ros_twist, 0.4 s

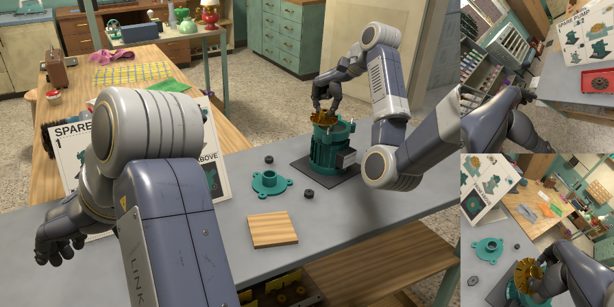R 443 -481 227, 0 0 -100, 95 -30 0, 11, tips 16 29 124, 15 65 125, 7 44 63, -10 42 56, -22 42 51. L 513 240 329, 0 0 -100, -100 -3 0, 96, tips 15 12 123, 21 -106 124, 4 -106 125, -13 -107 122, -28 -104 102. Base. Camera 224 432 667, 42 -73 -53, -88 -47 -4

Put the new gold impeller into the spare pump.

right_twist: {linear: {x: -0.020, y: -0.145, z: -0.048}, angular: {x: 0.01, y: 0.00, z: 0.18}}
right_gripper: {position: 0.000}
right_thumb: {thumb_x: 0.000, thumb_y: 0.000, thumb_z: 0.000}
right_index: {index_x: 0.000, index_y: 0.000, index_z: 0.000}
right_middle: {middle_x: 0.000, middle_y: 0.000, middle_z: 0.000}
right_ring: {ring_x: 0.000, ring_y: 0.000, ring_z: 0.000}
right_little: {little_x: 0.000, little_y: 0.000, little_z: 0.000}
left_twist: {linear: {x: 0.000, y: -0.003, z: 0.001}, angular: {x: 0.00, y: 0.00, z: 0.00}}
left_gripper: {position: 0.096}
left_thumb: {thumb_x: 0.000, thumb_y: 0.000, thumb_z: 0.000}
left_index: {index_x: 0.000, index_y: 0.000, index_z: 0.000}
left_middle: {middle_x: 0.000, middle_y: 0.000, middle_z: 0.000}
left_ring: {ring_x: 0.000, ring_y: 0.000, ring_z: 0.000}
left_little: {little_x: 0.000, little_y: 0.000, little_z: 0.000}
cmd_vel: {linear: {x: 0.000, y: 0.000}, angular: {z: 0.000}}
